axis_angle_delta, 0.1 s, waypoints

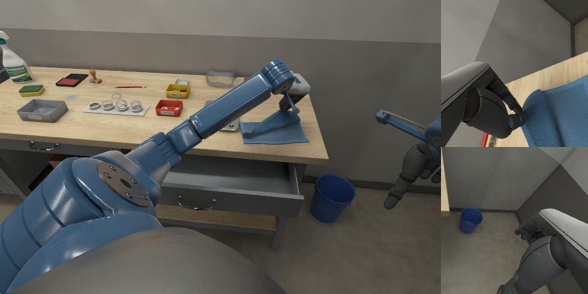R 699 83 1038, 0 0 -100, 100 0 0, 136, tips 21 -16 175, 30 148 177, 6 149 178, -18 150 173, -40 147 146. L 837 562 972, 22 40 -89, -97 12 -19, 0, tips 23 -50 176, 24 -71 178, 9 -64 89, -15 -61 80, -31 -59 73. Camera 110 69 1498, 46 59 -67, 79 -62 0

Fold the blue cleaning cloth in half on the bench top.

right position: 0.0 0.0 0.0; rotation: 0.65 -0.75 -0.09 0.1
left position: -0.2 -1.2 0.3; rotation: 0.85 -0.14 -0.51 9.8; thumb: 0.2 -3.4 -1.3; index: 0.6 3.5 -1.7; middle: 0.0 0.0 0.0; ring: 0.0 0.0 0.0; little: 0.1 0.0 0.0
